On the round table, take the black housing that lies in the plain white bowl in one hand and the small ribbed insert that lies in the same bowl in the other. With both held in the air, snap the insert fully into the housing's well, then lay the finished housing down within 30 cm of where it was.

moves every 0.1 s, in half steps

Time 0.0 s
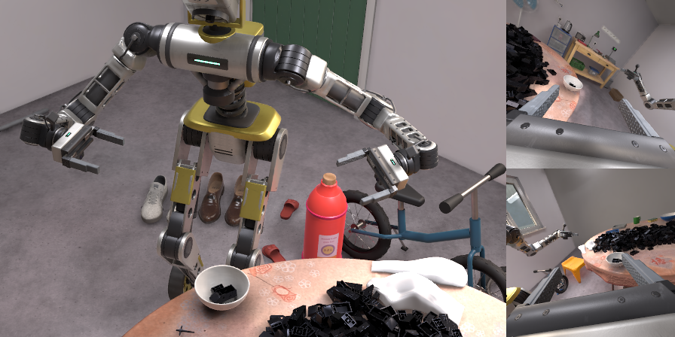C536 R419736591593509465464506407110e378760675 L564745578409510460459466585110e594750668

hold
R500504500 L500504500
R500516500e500516500 L500516500e500516500
R500532500e500534500 L500532500e500534500
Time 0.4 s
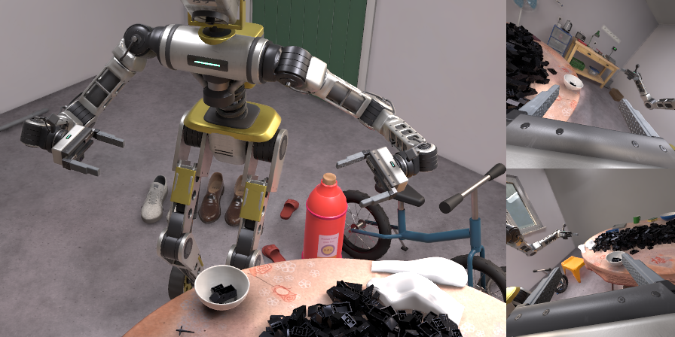C536 R419739591593509465464506407110e378762675 L564748578409510460459466585110e594751668

R500546500e500544500 L500544500e500544500
R500552500e503546503 L500552500e498546501
R500546500e501542502 L500548500e498542501
R500540500e500540500 L500542500e500540500
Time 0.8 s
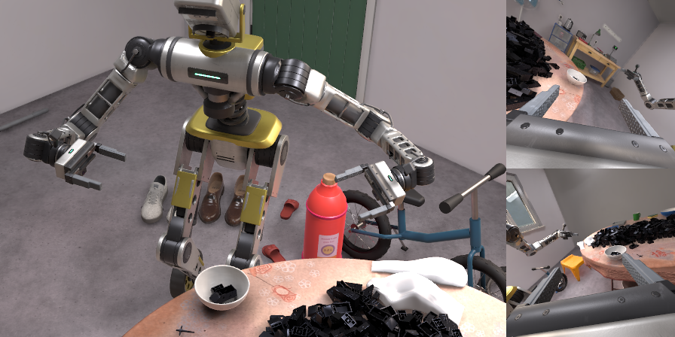C536 R419749591593509465464506407110e379771675 L564759578409510460459466585110e593761669

R500540500e500540500 L500540500e500540500
R500540500e500540500 L500540500e500540500
R500538500e500540500 L500538500e500540500
R500536500e499538498 L500536500e502538499
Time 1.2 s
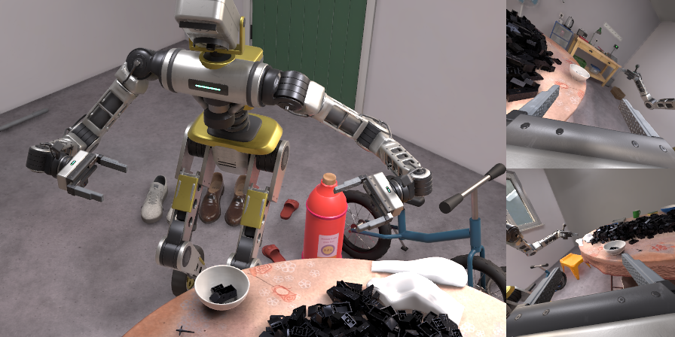C536 R419758591593509465464506407110e379780675 L564767578409510460459466585110e593770669

R502528499e497536497 L500528500e502536499
R500514500e497522497 L500514500e502522499
hold
hold
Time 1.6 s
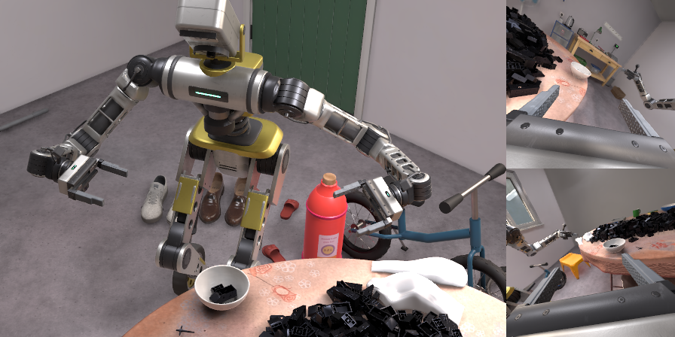C536 R419760591593509465464506407110e378785675 L564770578409510460459466585110e594775668

hold
hold
R505502496501502502460 L494502496500500500460
R510502492501504504460 L486502491500500500460
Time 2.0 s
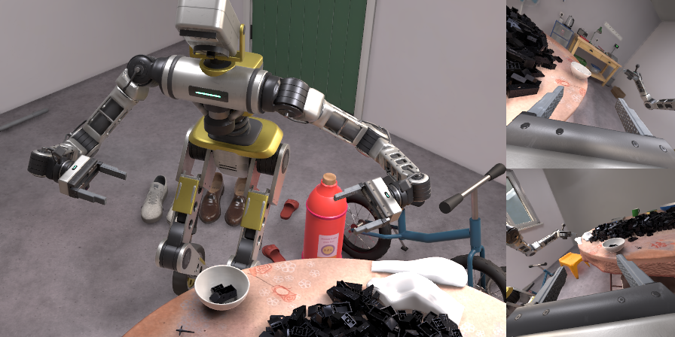C536 R420761590593510464463506407077e378785675 L563770577409510460459466585080e594775668

R516502487505506507460 L472504483500500500460
R522502480508510510475 L459508478500500500480
R530502473510512513500 L446510468
R534504467511514517500 L435510461
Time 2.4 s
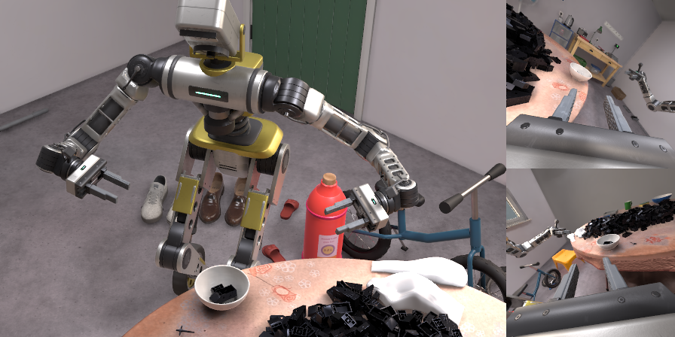C536 R425761586589518459457508410045e378784673 L554772572409510460459466585050e593776665

R541506462512518519500 L425512457
R546504458513520521500 L416512451501500497500
R551504454513522523500 L410514447502500488500
R551506454516522524500 L408516446502500478500
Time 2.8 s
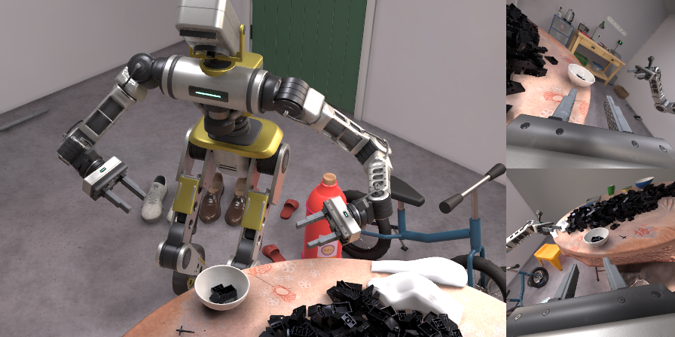C536 R436762575576539448441509419045e377779665 L533775560409516461458468585050e593776655

R548506457515522522500 L409514450503500469500
R546504458513520521500 L414512452504500462500
R538504466512516519500 L430510459504500462500
R528504474510512513500 L449510469504500466500e505428425
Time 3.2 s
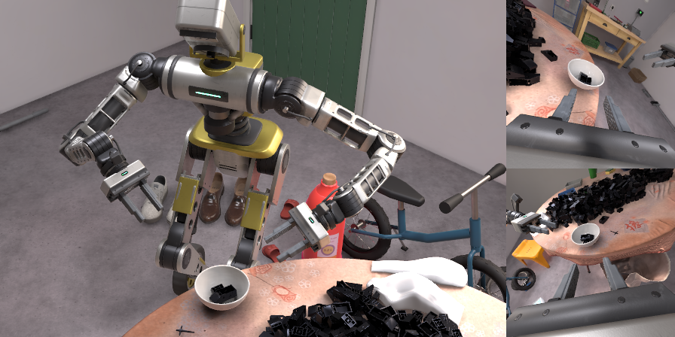C536 R445763567562555444430506429045e381772652 L516777551417540462451478585050e598760636

R524502480506510510500 L460508475505500468500e488466438
R522502480506510510500 L463506476503500469500e473500444
R523504478509512512500 L460508475504500466500e456526438
R529504476510512513500 L451510470505500459500e428546421
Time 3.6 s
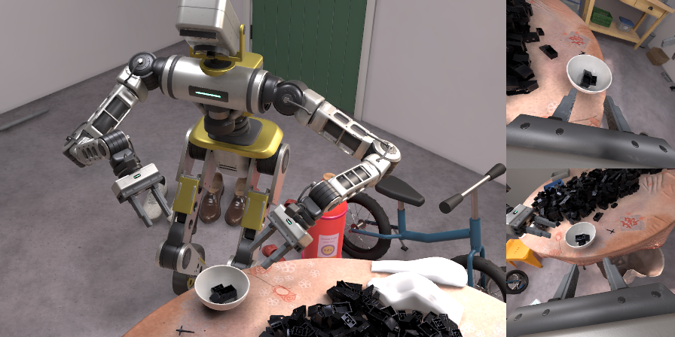C536 R451764562552563443424504436045e386768645 L506779546429561464448489584050e592759623

R530504473510512513500 L446508466505500453500e410540409
R526502474507512512500 L449504469505500453500e409514411
R523502478507510512500 L457504472505500457500
R518502484506508509500 L470502479502500467500
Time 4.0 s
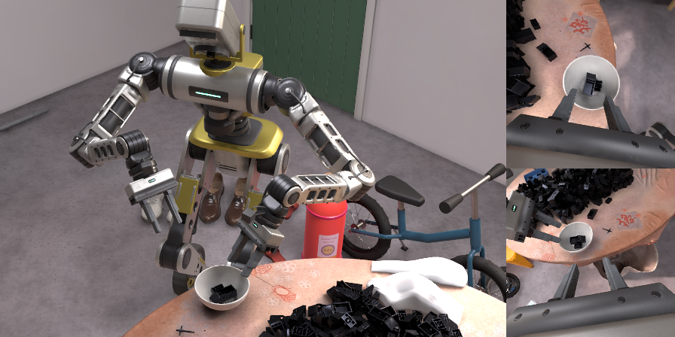C536 R457765557541571443419501442045e393762636 L496781539453582467447504584050e572763604

R512502491 L482502488501500480500
R505500496501502502500 L491500495501500491500
R502500499
hold
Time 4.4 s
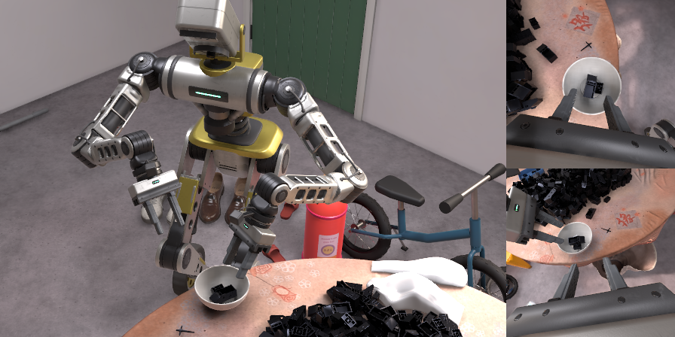C536 R458765556539572443417500443045e395761635 L494781538459585467447507584050e567762600

hold
hold
L497504499500502500483
L495512498499502498500
L491522495
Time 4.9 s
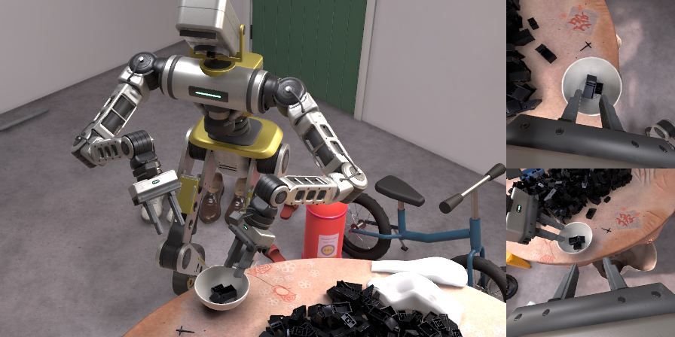C536 R458765556539572443418500443045e395761635 L494782538459585467448507585033e566762600

L491530493501500497500
L493536494
L498538494
L500536496
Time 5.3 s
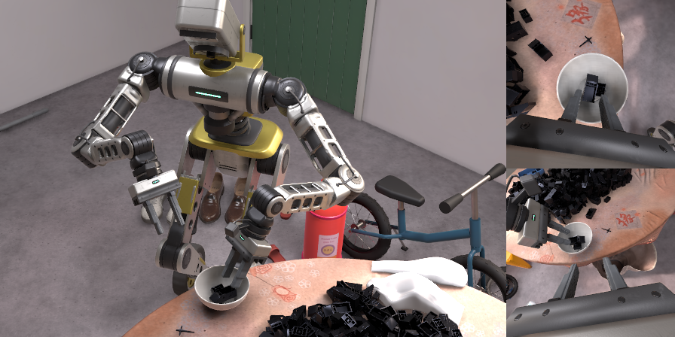C536 R458765556539572443418500443045e395761635 L492790536460586468448507585033e565765600

L501532497
L500524500
L502516499
hold
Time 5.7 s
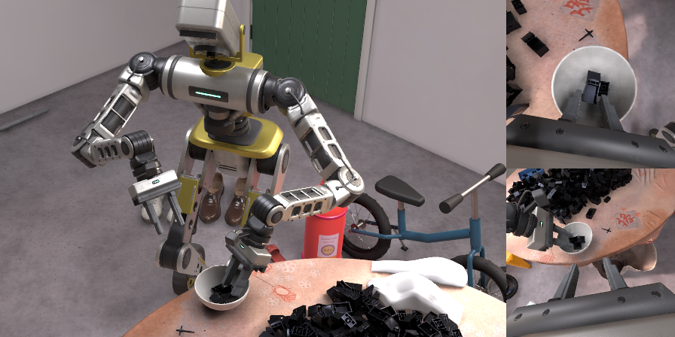C536 R458765556539572443418500443045e395761635 L492795536460586468448507585033e565767601

hold
hold
L500500500499500498467
hold
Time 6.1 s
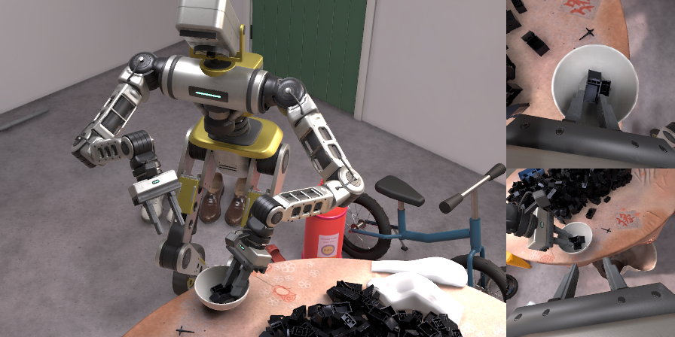C536 R458765556539572443418500443045e395761635 L493795536461586468448508585026e565767601

L498500501500500500500
hold
hold
hold
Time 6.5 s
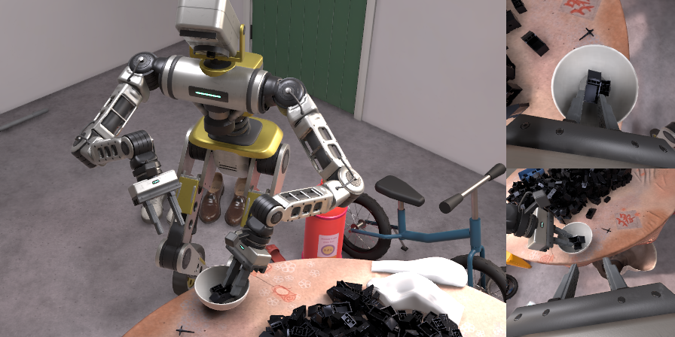C536 R458765556539572443418500443045e395761635 L492795536461586468448508585024e565767601

L499498498500504500500
L499496498500512500500
L502496495500526500500
L503498492500540500500
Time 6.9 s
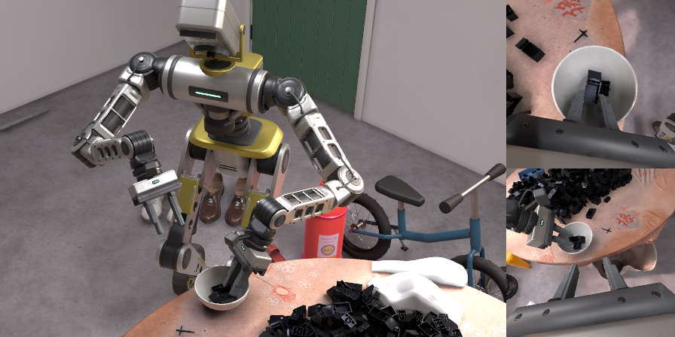C536 R458765556539572443418500443045e395761635 L492795536458586472457508590024e565766601

L503498490500554500500
L500500489500564500500
L497500488500572500500
L497500488500574500500
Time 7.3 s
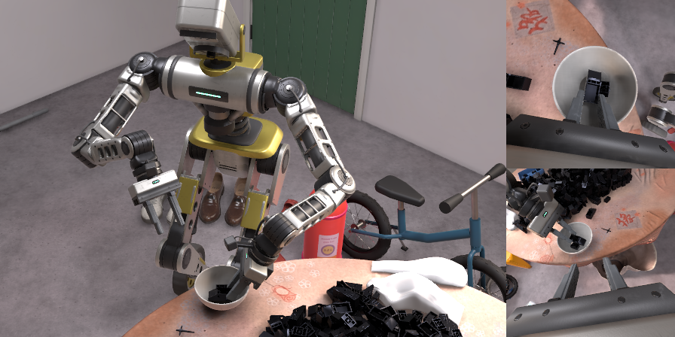C536 R458765556539572443418500443045e395761635 L492795533449586499510507599024e558762596

L496500491498572501500
R502502499 L496500491497566499500
R512508491502498499500 L497500493499554498500
R526516483503494497500 L497498493499540498500
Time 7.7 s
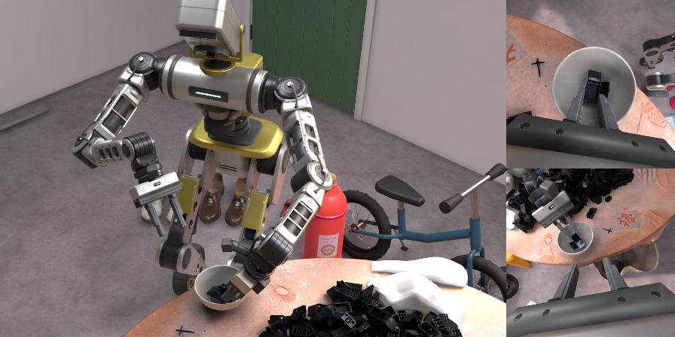C536 R460766554540572444418501442045e396761634 L491794531453586521552508585024e542753588

R548528470503490497500 L499490496500524500500
R565540459505486496500 L500476500500510500500
R579546449507484495500 L504458500
R579548449507484495500 L505446502498498501500
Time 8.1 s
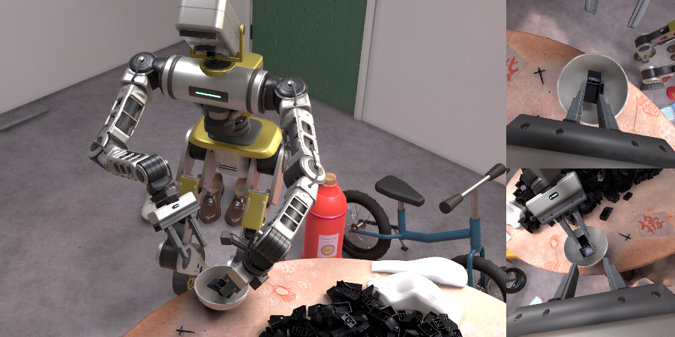C536 R474775545549573452425507434045e408760629 L491787531455586524559508581024e538748586

R563538462505488496500 L509448507491490506500
R542526475503492497500 L514454514488482509500
R532518479503492497500 L520456518487480511500
R521514483 L523462521482474516500e586540539
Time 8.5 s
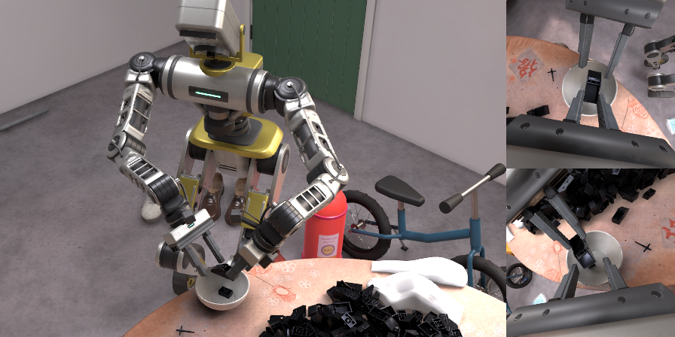C536 R484781539554573458430511429045e421756625 L495777534447584509546520586024e552751590

R512506491 L528470528477468518500
R506502498 L530474531475464518500
L526478533480470519500
L523484530482478516500
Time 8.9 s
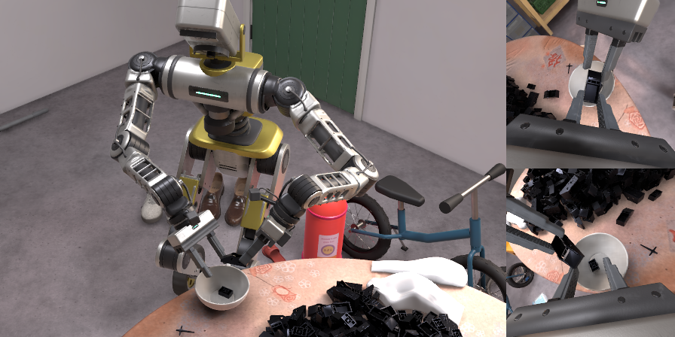C536 R486781539555573459431511428046e424755625 L500773539439576480519540590024e574759603

L515492522491490510500
hold
R499500498500500500500 L500500500
hold
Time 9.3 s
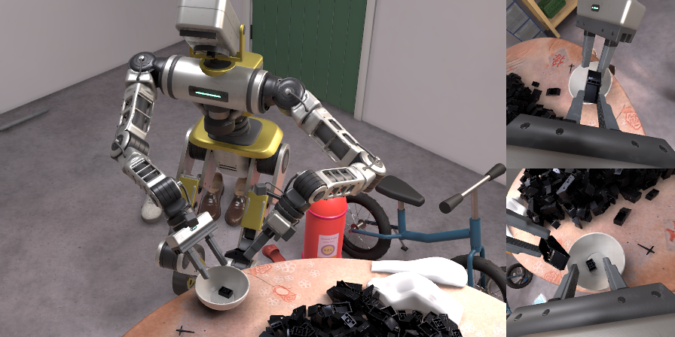C536 R485782538554573458431511429045e424755625 L503772542436573474514544589024e579759608

hold
R506506498502500499484
R510512494
R516522492503500497500 L500500500
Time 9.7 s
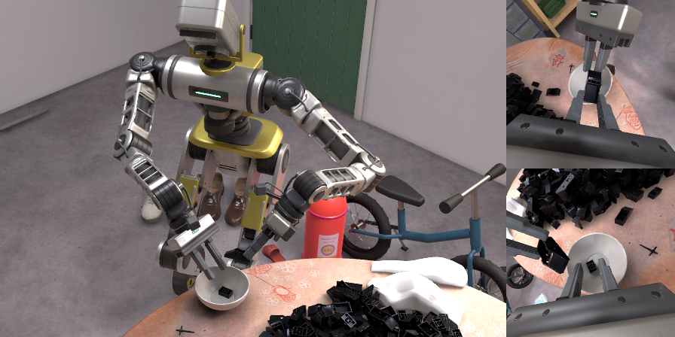C536 R486783537554573459431512429029e426754624 L502772541436573474514544589024e579759608

R517530489505500496500
R515538494
R509540501
R505540502
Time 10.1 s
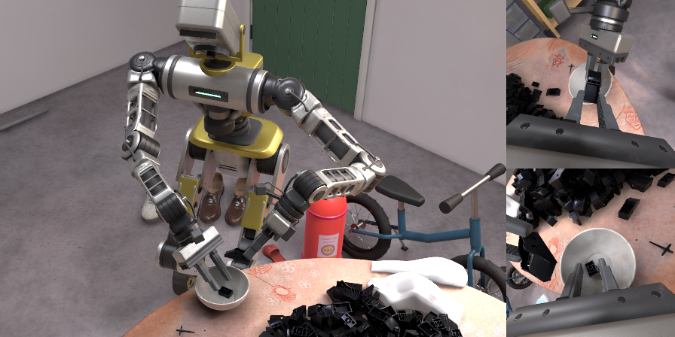C536 R489792536556573460431514429029e431755625 L502771542436573474514544589024e579759608

R505534502
R503524503
R501516502
hold
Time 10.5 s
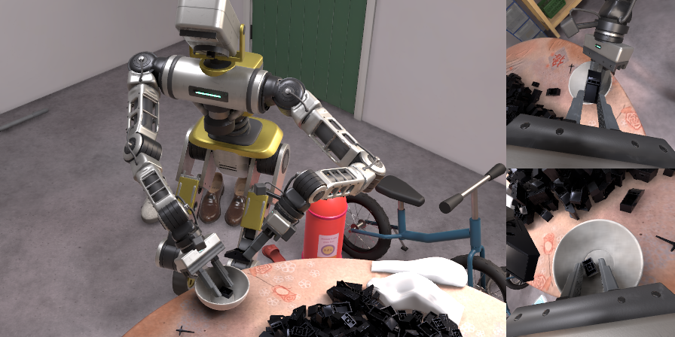C536 R489797537556573460431514429029e432757625 L502772541436573474514544589024e579759608

R500502500
R498500501500500500471
hold
hold
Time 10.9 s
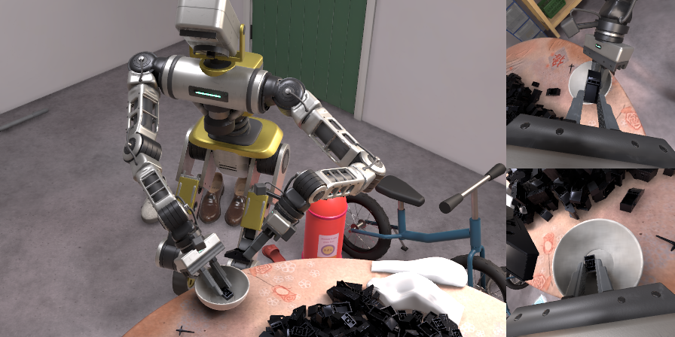C536 R489797537556573460431514429019e432757625 L502772541436573474514544589024e579759608

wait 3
R500490500
R500478500
R502462499
R500448500499498503500
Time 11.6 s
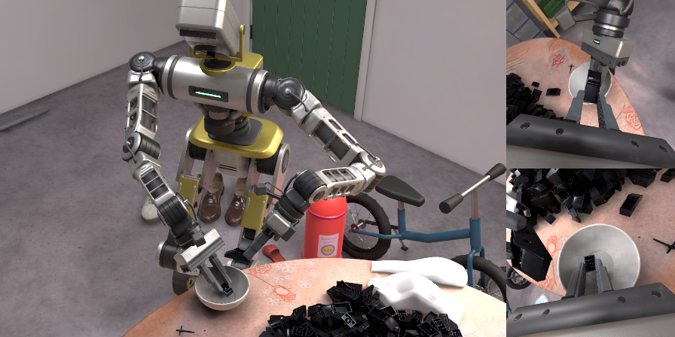C536 R489792537556573460431514429019e431755625 L502772541436573474514544589024e579759608

R497436508492492507500e483490496
R491430514484484513500
R483432522472474522500
R481436529462464530500 L498502501
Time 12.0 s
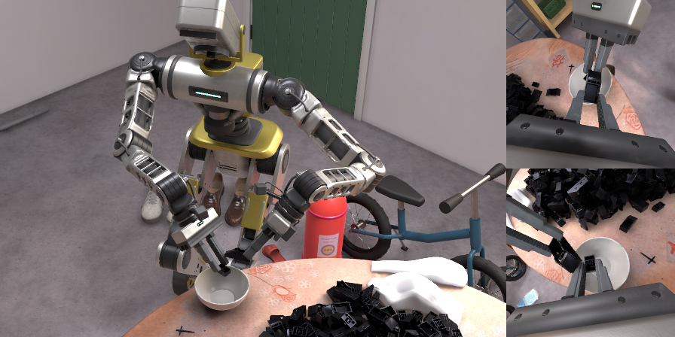C536 R487777540552574457439497421019e424754624 L502771542436572474514544589024e579759608

R481450533458460534500 L492508501
R486462536456456535500 L484516502
R492480533459458531500 L473522502502498495500
R504482533464460527500 L471534497
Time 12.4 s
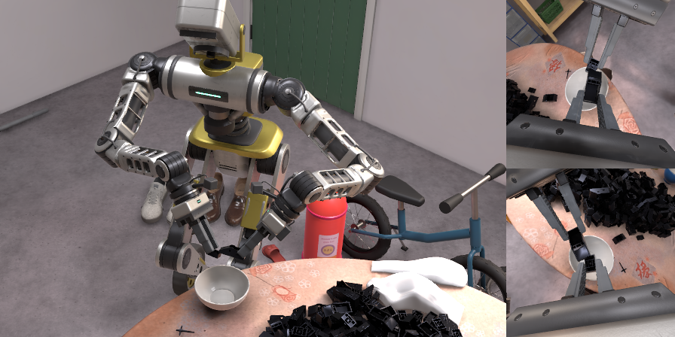C536 R482771545544573447470456415019e413754626 L498772544434572478516543589025e578761607

R519484527474468517500 L470536495502494493500
R531488518483476507500 L471532497
R534490510491484499500 L475524497502494495500
R533490506 L481518497
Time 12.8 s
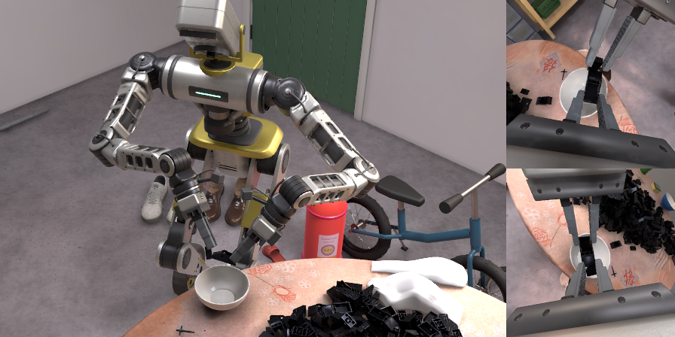C536 R482771548541571444489442419019e410754626 L494776544436574477516541590024e575762605

hold
R527488509
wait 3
R520490507499494492500 L491508499
R513492506500496494500 L496506500
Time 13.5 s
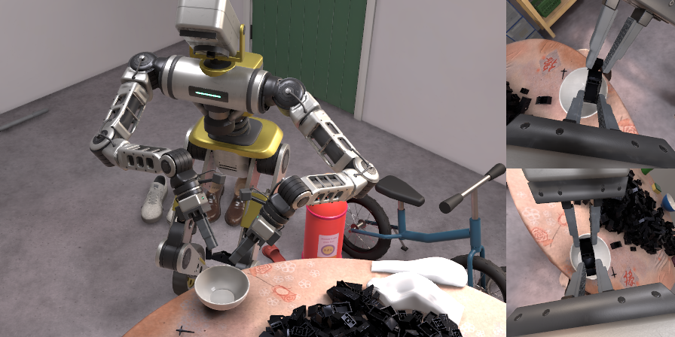C536 R483771548541572444490442419018e410754626 L494777544437574477516541590024e575762605

R505496502501498497500 L509500496499498498500
R498500501500500500500 L529496493499498496500
R495502498500502500500 L561490485499494492500
R498504494503504497500 L577484482500494489500
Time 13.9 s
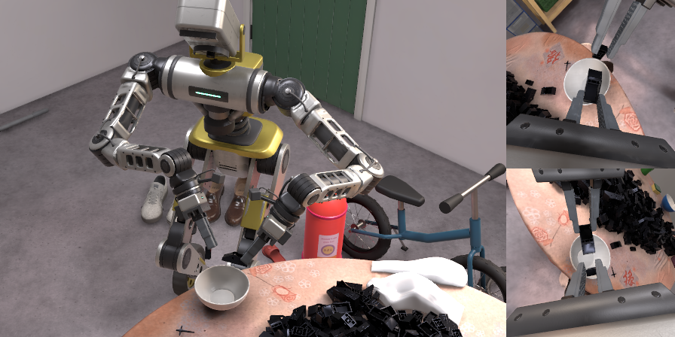C536 R482771547542571444489442419018e410753626 L503775541440576475515541590024e578760607

R507504484509512486500 L575484483500494489500
R516504474515520473500 L559488487499494492500
R522504463521530460500 L532494494
R527508453525538449500 L510498498501500497500
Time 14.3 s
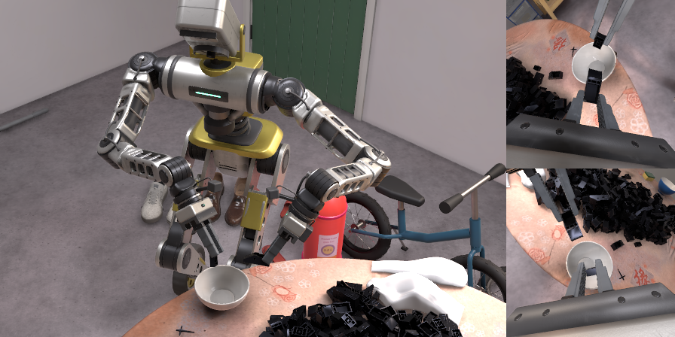C536 R486772541549568445462459417018e415755626 L514773539445579473514541590024e583756609

R529520450528540446500
R528532452529538448500 L498500501500500500500
R522540459524532456500
R516546470515526468500 L500500500
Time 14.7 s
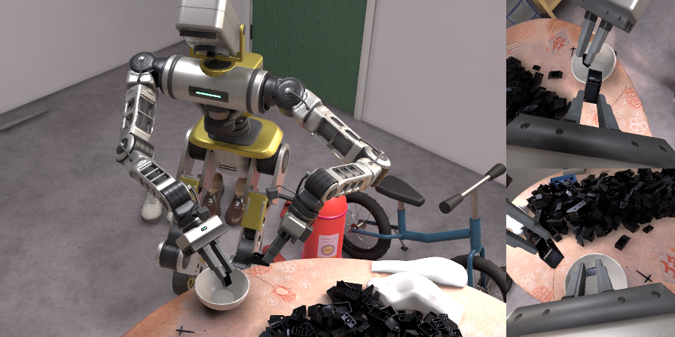C536 R492780531557559443432494426018e427758626 L514773539445579473514540590024e582756609

R510546483508514482500
R503542492503506492500
R499530498
R500520500
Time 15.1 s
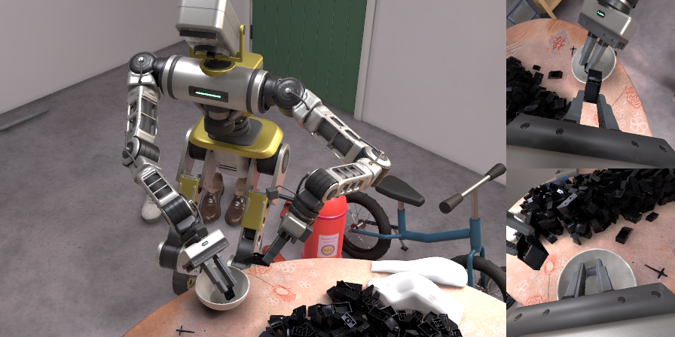C536 R493788530558557442429500430018e430761627 L514773539445579473514540590024e582756609

R500510500
hold
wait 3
R498504501500500500509
R497510499
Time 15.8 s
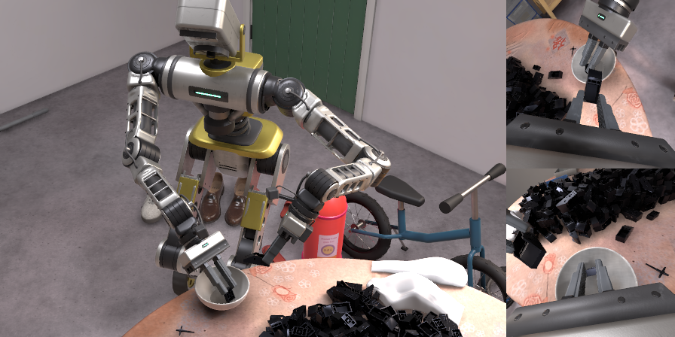C536 R493788530558557442429500430018e430761627 L514773539445579473514540590024e582756609

R497514499
R500514500500498500509
R498510505
R494508507501500502500
